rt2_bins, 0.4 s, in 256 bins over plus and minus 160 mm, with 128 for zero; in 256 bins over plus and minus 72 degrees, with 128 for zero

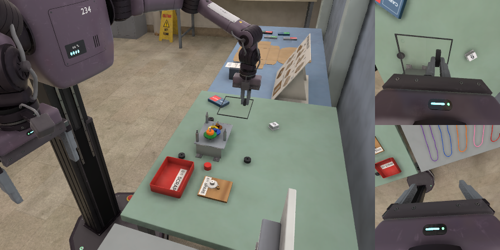R 417 -358 360, 0 0 -100, 0 -100 0, 110. L 490 470 106, 0 -1 -100, 98 22 0, 11. Base. Camera 845 -512 711, -46 68 -58, 85 53 -5

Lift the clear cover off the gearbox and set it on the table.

0 128 128 128 128 128 128 0 132 164 79 128 128 128 255 128 128 128
